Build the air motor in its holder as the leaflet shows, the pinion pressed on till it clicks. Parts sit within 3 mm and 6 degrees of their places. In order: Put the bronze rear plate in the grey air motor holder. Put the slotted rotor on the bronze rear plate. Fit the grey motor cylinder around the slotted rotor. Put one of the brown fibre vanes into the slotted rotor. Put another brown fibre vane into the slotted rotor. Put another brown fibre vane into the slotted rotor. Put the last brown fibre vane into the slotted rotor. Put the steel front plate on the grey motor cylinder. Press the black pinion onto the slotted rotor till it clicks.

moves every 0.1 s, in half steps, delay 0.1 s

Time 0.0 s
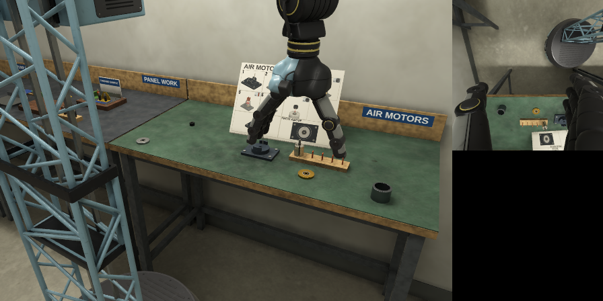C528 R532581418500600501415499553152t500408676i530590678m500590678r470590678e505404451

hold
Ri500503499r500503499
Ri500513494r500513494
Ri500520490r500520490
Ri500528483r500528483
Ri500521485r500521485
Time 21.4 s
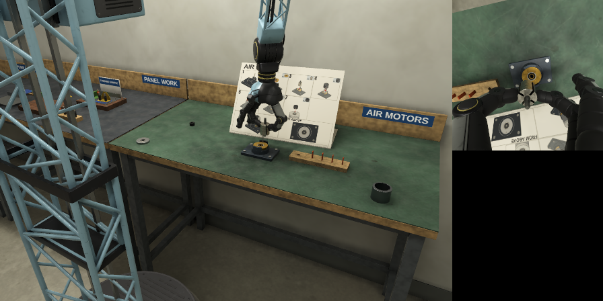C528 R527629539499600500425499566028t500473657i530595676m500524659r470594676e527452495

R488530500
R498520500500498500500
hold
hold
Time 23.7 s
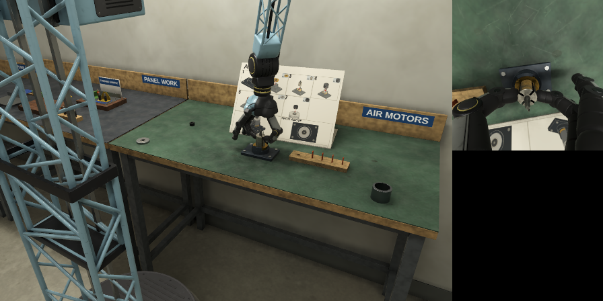C528 R525640539498600501423498563028t500473657i530594677m500524659r470594676e528462499

hold
R500500500t500516495i500502499m500472488r500502499
Rt500500509i500510495m500489505r500510495
Rt500472523i500517491m500525522r500517491
Rt500443519i500523485m500557519r500526484
Rt500445510i500521485m500563509r500519487
Rt500460498r500513489
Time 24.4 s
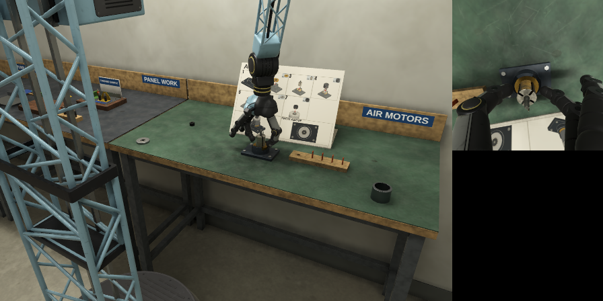C528 R525640539498600501423498563076t500449678i530611668m500547681r470611667e528462499

Ri500507494m500518496r500506495
hold
Rt500496499
R500490500500502500500t500501499m500498499
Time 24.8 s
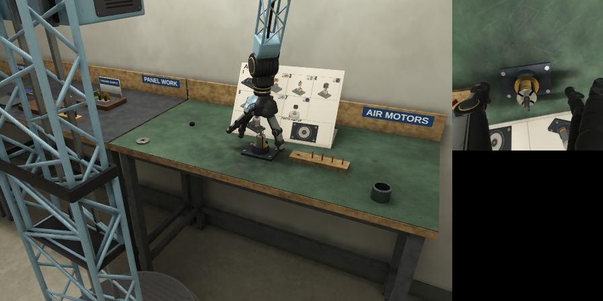C528 R525640539498600501423498563152t500410677i530624658m500589679r470624657e528462499

R500472500t500505499m500494499
R506458496500510500500t500509499m500491499
R518452487500526500500t500510499m500490500
R537456475500542500500t500510499m500490500e502466452
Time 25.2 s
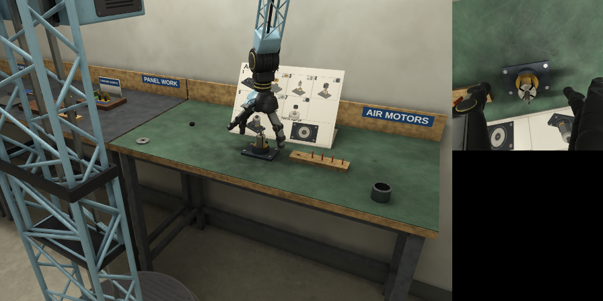C528 R526635539499600501425498566145t500415676i530622660m500583678r470625657e527457498

R555464464500552500500t500508500m500490500
R567474456500558502500t500507500m500489500
R574480452500562500500t500506500m500489500
R572486450502562500500t500506500m500489500e504500436
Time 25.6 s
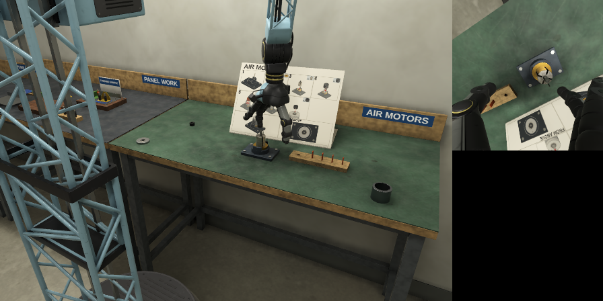C528 R537627532499600501454499589122t500425676i530622660m500570678r470625657e528451487

R574488450502562500500t500507500m500489500e504506434
R572492446500562500500t500508500m500489500e502506442
R572494446500560500500t500508500m500489500
R570496446500560500500t500509500m500488500
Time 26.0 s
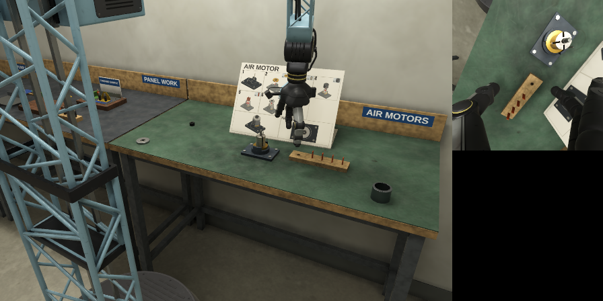C528 R553624521500600502501498600101t500432676i530622660m500557678r470625657e529452474

R570496444500560498500t500509500m500489500
R570500440500562498500t500509499m500495500
R568502438500562498500t500509499m500496500e501516464
R566502438500560498500t500509500
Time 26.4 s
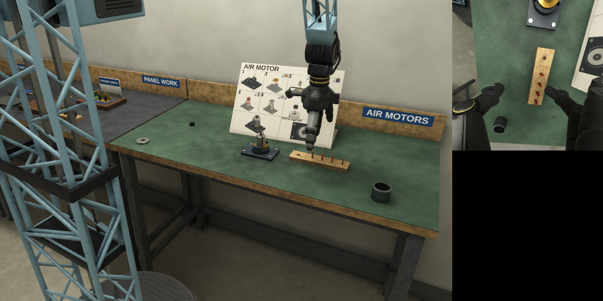C528 R568624509501600502546498589079t500442676i530622660m500544678r470625657e529454466

R564502436500560498500t500509500
R562504436500562500500t500505500
R560506436500562500500t500505500
R558508434500560498500t500502500m500497500
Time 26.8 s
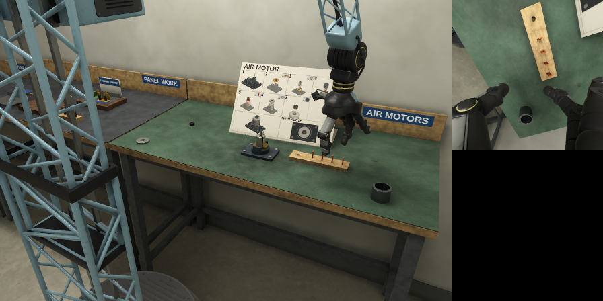C528 R582625495501600501581498558068t500451676i530622660m500543678r470625657e529459459

R558508432500560498500t500507499i500501499m500488498r500497502
R556510434500560498500t500502500i500503497m500501500r500500499e501532480
R554514434500560498500i500504496m500504500r500501499e501538480
R552516436498558498500m500506501
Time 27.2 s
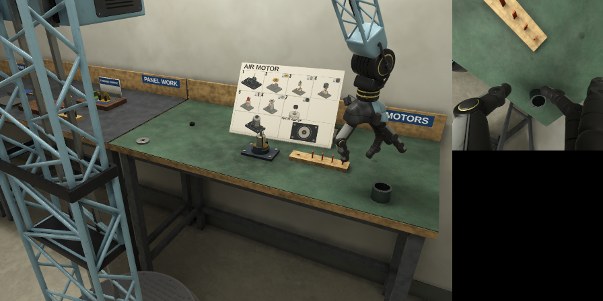C528 R595627481502600501599498515057t500456675i530621660m500536677r470622659e529465454

R546516441498552498500
R538518453500544498500i500503497
R527522461500536498500
R521524473498524498500
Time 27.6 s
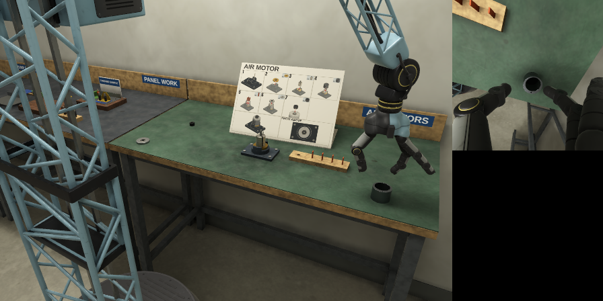C528 R605630469502600499598498479064t500455676i530621660m500542678r470625657e530474452

R510522488498512498500i500503497
R504516496500504498500
Ri500503497
R498500500500500500500i500503497
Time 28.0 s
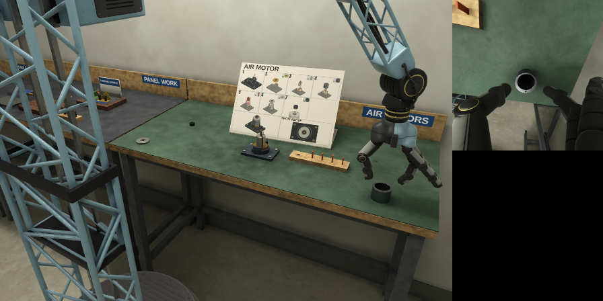C528 R609635464503600499593497463064t500455676i530619662m500542678r470625657e530480453

Ri500503497
Ri500503497
Ri500503497
hold
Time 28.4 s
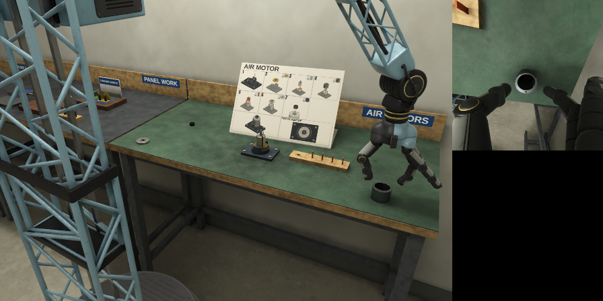C528 R608635464503600499593497463064t500455676i530617664m500542678r470625657e530480453

Ri500505496
R500500500
R498508500i500505496
R496524500i500505496
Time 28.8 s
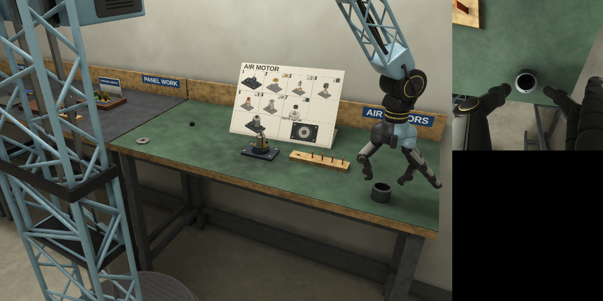C528 R608635464503600499593497463064t500455676i530619662m500542678r470625657e530481453

R498536502i500504496
R500540502
R498534502i500504496
R498524500i500503497
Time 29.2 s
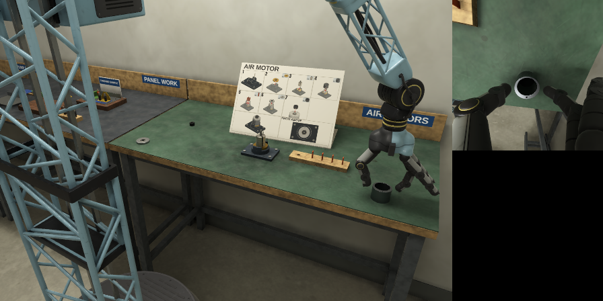C528 R608641464502600499593498463064t500455676i530621660m500542678r470625657e530487454

R500512500
hold
Ri500503497
hold
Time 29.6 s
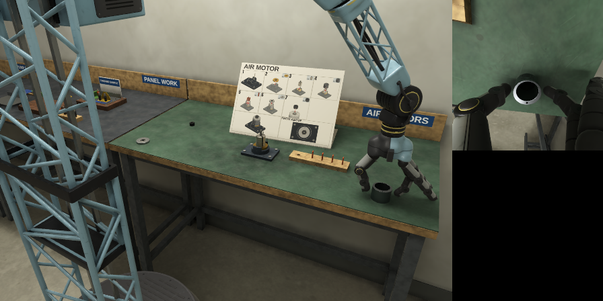C528 R608645464503600499593497463064t500455676i530619662m500542678r470625657e529491454

Ri500503497
Rt500503500i500506495m500496500
Rt500505500m500495500
Rm500495500
Rt500505500m500495500
Rt500505500m500495500
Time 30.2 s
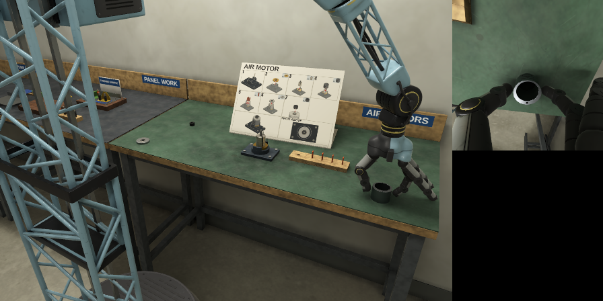C528 R608645464503600499593497463057t500458676i530624658m500538678r470625657e529490454

Rt500505500m500495500
Rt500501500m500499500
Rt500511497i500498501m500482495r500496503
Rt500522493i500495504m500465487r500493506
Rt500531490i500493506m500454480r500493506
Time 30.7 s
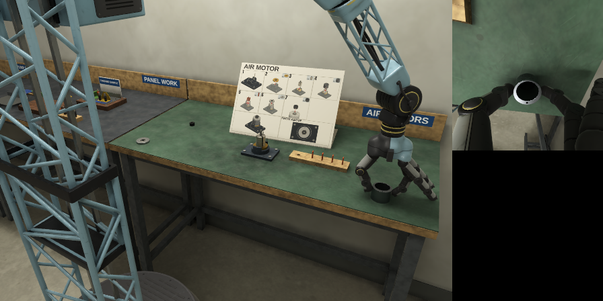C528 R608645464503600499593497463051t500461676i530624657m500536678r470625657e529490454

Rt500530490i500492506m500456481r500492506
Rt500531489i500492506m500455480r500492506
Ri500492506r500492506
Rt500531490i500492505r500492505
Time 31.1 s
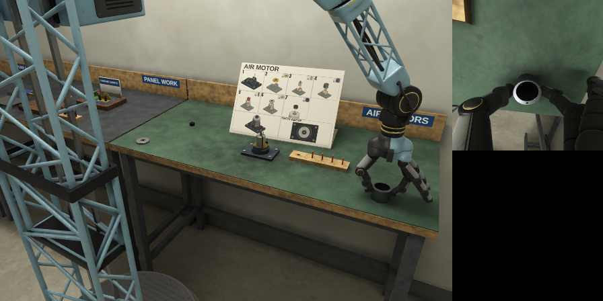C528 R608646464503600499593497463047t500463675i530614665m500533678r470614665e529491454

Ri500492505r500492505
R498492502500496500500i500492505r500492505
R494478504500490500500t500530490i500492505r500492505
R484464513500478500500e502454490
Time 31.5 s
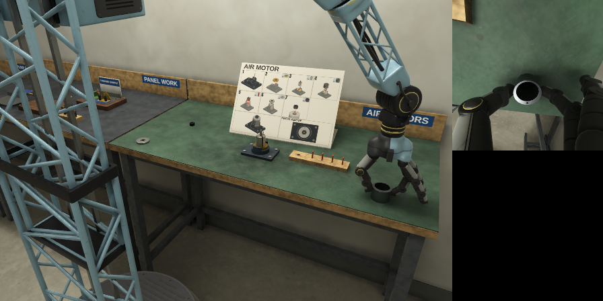C528 R608645465503600499593497464047t500463675i530605671m500533678r470605672e529490454

R469460529500462500500e500440488
R455460543500448500500e502432492
R444462550500440500500e500432498
R440464554500436500500e500438502
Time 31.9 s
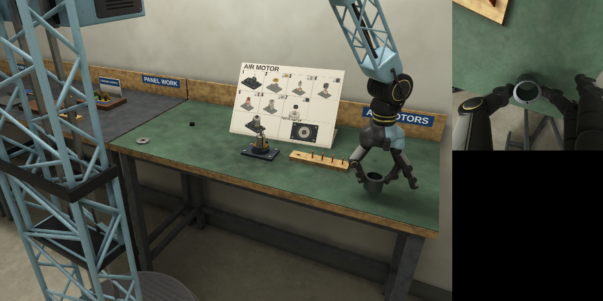C528 R602638470503600500599497491047t500463675i530599675m500533678r470599675e530478452

R438468556500436502500e498446504
R438470556500436502500e496450504
R438472558500436502500e496454508
R436474558500436502500e496458510
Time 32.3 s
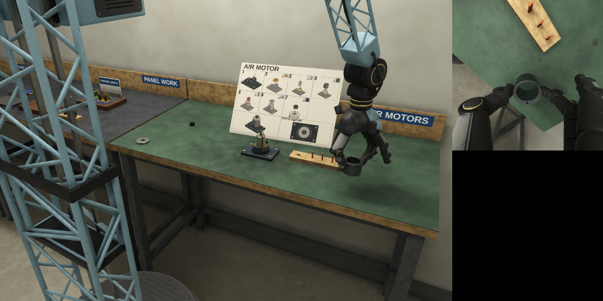C528 R589631482504600501592496539047t500463675i530599675m500533678r470599675e529465454

R438476558500436502500e496464508
R438476558500436500500e498468514
R436478558500438500500e497470516
R436478558500438502500
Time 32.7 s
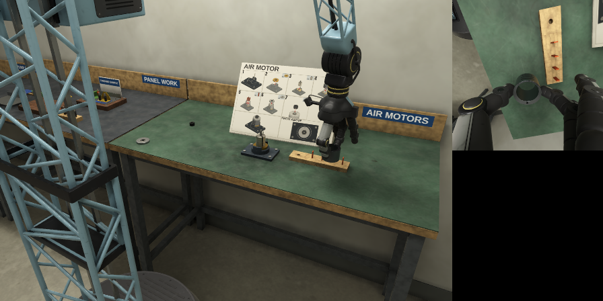C528 R575626494503600503563496578047t500463675i530599675m500533678r470599675e528456457

R436480558500436502500
R436480558500436502500
R436482558500436502500
R436482560500436500500e497482528
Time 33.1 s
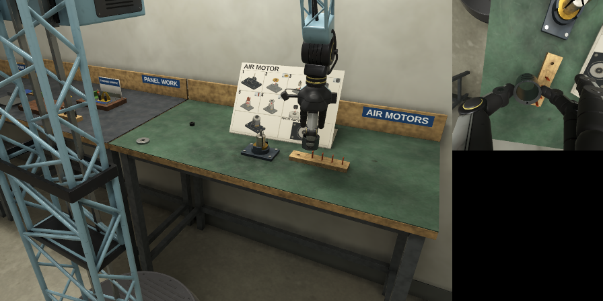C528 R563622505501600503525496597047t500463675i530599675m500533678r470599675e528450462

R436482560500436500500
R434484560500436502500
R434486560500436502500
R436490558500438500500e499492538
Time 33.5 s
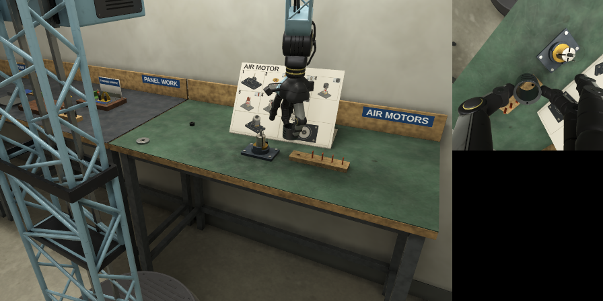C528 R547618520499600503470496595047t500463675i530599675m500533678r470599675e527446469

R436492558500438500500e499494540
R440494554500442500500e499500540
R446498548500448502500e499502538
R457506541500458502500e501510534
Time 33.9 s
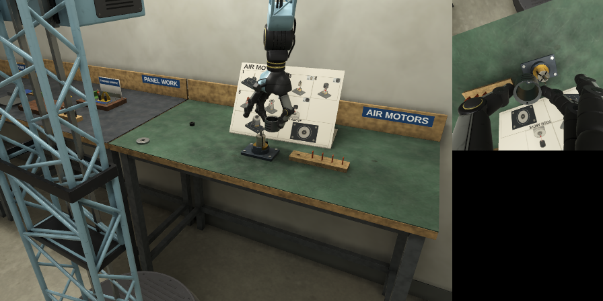C528 R533617532498600502430497571047t500463675i530599675m500533678r470599675e527444479

R467516531500468500500e503518530
R479522519500480500500
R490524506
R496518500
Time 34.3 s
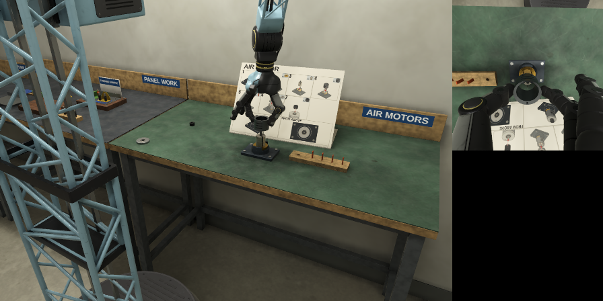C528 R526620539497600501414497551047t500463675i530599675m500533678r470599675e527448486

R500506500502500500500
hold
hold
hold
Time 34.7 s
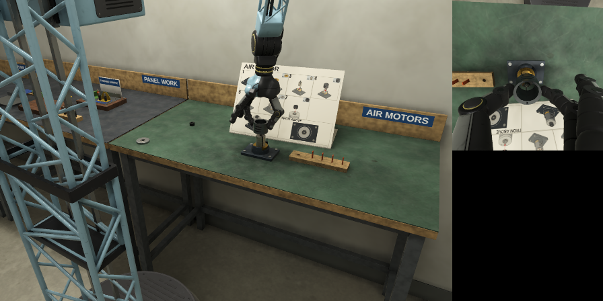C528 R525623539497600502414496551047t500463675i530599675m500533678r470599675e528450486

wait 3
R500500500
R500502500
R500504498
R500504498502500498500
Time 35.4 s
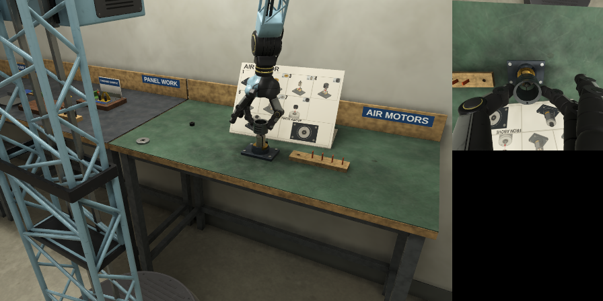C528 R525623539497600502414496551047t500463675i530599675m500533678r470599675e528450486

R500506500
R498508500
R500508500
R500508500
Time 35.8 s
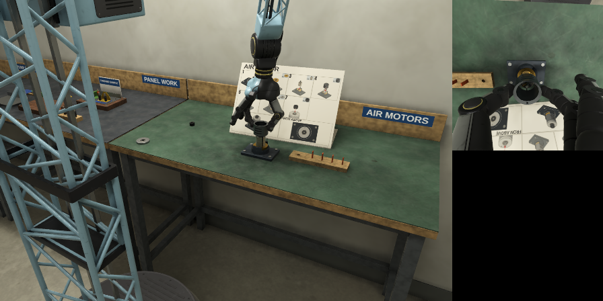C528 R525625539497600503414496551047t500463675i530599675m500533678r470599675e528451487

R500508500
R498508500
R500508500
R500508500e502510498
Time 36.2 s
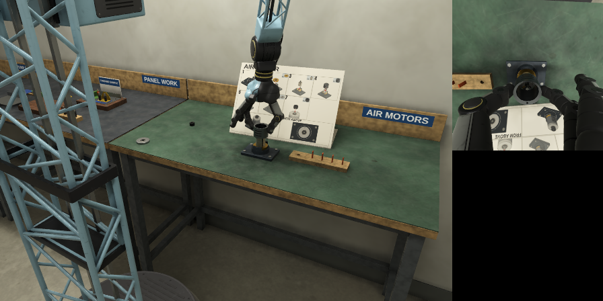C528 R525627539497600503414496551047t500463675i530599675m500533678r470599675e528453488

R500508500e502510498
R500508498e502510498
R498510500
R498510500
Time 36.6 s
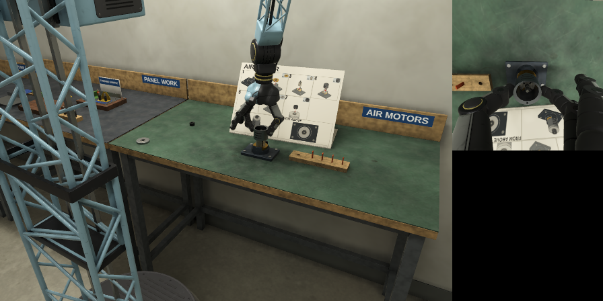C528 R525629539497600503414496551047t500463675i530599675m500533678r470599675e529455488

R500508500
R500508500
R500508500
R500508500
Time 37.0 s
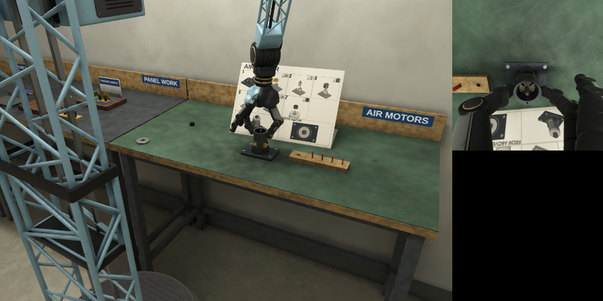C528 R525632539497600503414496551047t500463675i530599675m500533678r470599675e529457489

R500508500
R498508500
R498508500
R500508500
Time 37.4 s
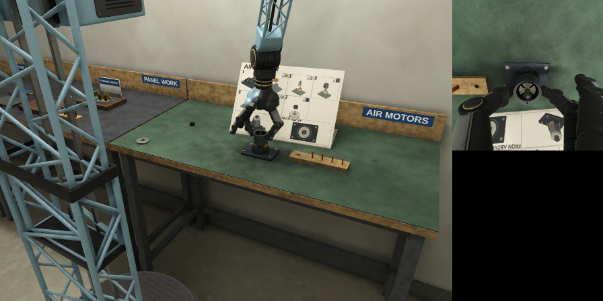C528 R525634539497600503414496551047t500463675i530599675m500533678r470599675e529459489

R500508500
R500508500
R500506500
hold
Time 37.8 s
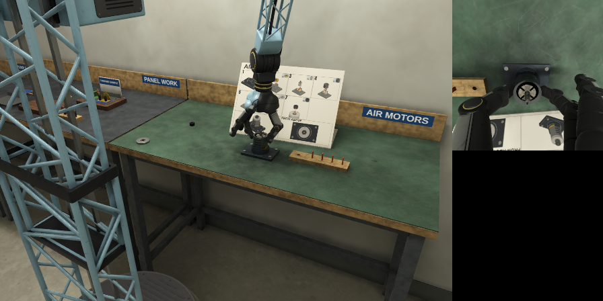C528 R525636539497600503414496551047t500463675i530599675m500533678r470599675e529461490

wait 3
R500502500t500516496m500475493
R500504500t500501500m500499500
R500502500t500499500m500500501
Rm500500499
R500500500t500499500m500499500
R500496500t500499500m500500499
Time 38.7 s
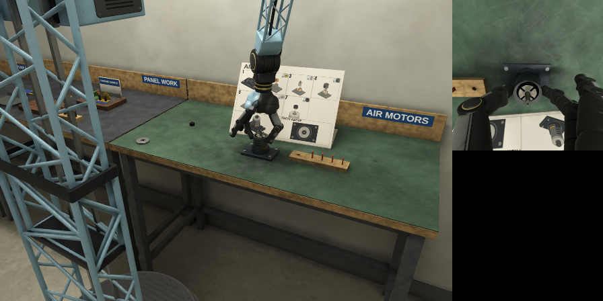C528 R525637539497600503414496551051t500461675i530599675m500536678r470599675e529461490

R498486500t500495500i500502499m500504500r500502499e500492488
R498474500t500493500i500513492m500506500r500513492e498480488
R500460500i500519488r500515491
R500450500t500498500i500518487m500503500r500514491
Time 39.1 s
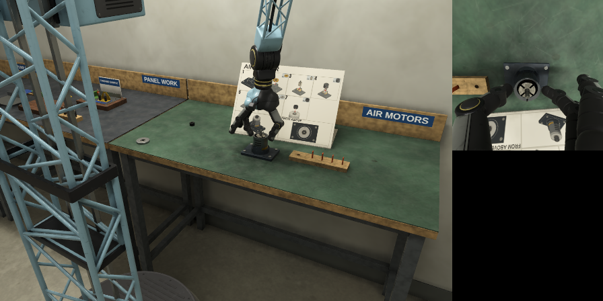C528 R525633539498600503414496551060t500457675i530606671m500540678r470606671e529459489

R500454500i500511491r500511491
R500466498i500508493
R500482500r500505496
Ri500504497r500505496
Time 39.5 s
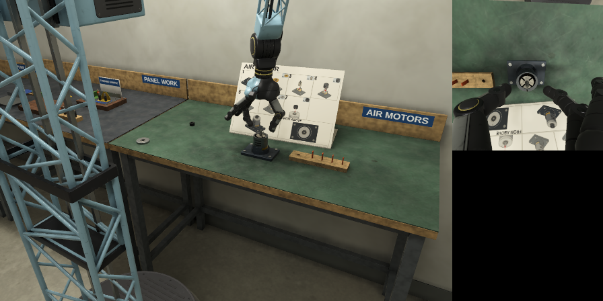C528 R525624539498600503414496551063t500455675i530622659m500542678r470616665e528450488

Rr500506495
Rr500505496
R502498498t500501500m500498500r500505496
R512486494t500505500m500495500
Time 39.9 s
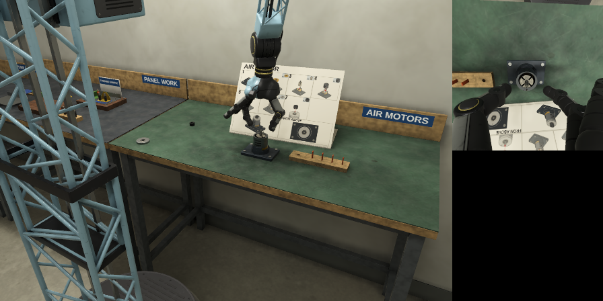C528 R525624539497600503414496551063t500456675i530625657m500542678r470622659e527450487

R528476489t500508500m500492500e501490458
R553478476502498502500t500511500m500490500
R575486462502498504500t500511500m500489500
R591494457t500511500m500488500
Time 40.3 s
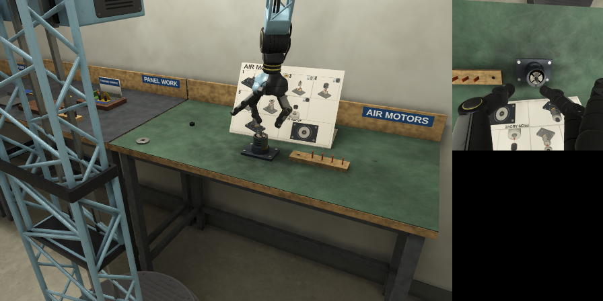C528 R534620535496600503413495550046t500464675i530625657m500533678r470625657e528449479

R597502457502500504500t500511500m500488500e505542410
R598508455t500511500m500488500e505556416
R598512453502500502500t500511500m500495500e502556432
R598516455502498502500t500504500m500495500e502560448
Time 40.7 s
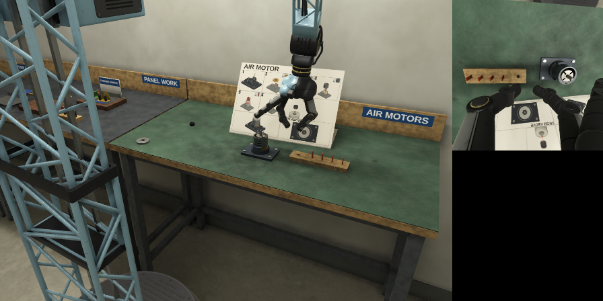C528 R555620526493600504414492550020t500476675i530625657m500519678r470625657e529458461

R597518457502498502500t500504500m500497500e499560456
R595522457m500495498r500499500e499562468
R593526457500500502500t500510496i500497503m500484493r500496504
R585530461500500502500t500501500i500500499m500499500r500501500
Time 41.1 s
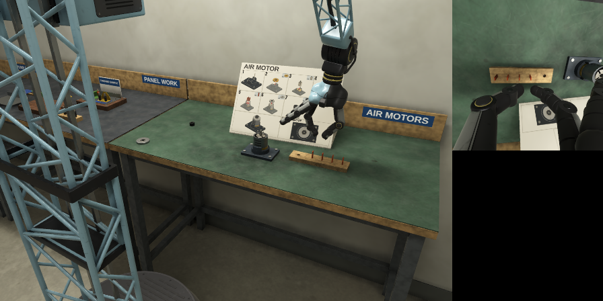C528 R576624516490599506413489548010t500481675i530625657m500514677r470624658e529472451

R575532466t500503499i500499500m500496499r500500501
R559534474500498500500t500508497i500496503m500489496r500497503
R543532481t500497501i500502499m500504502r500501499
R524530491500500498500t500497502m500508503
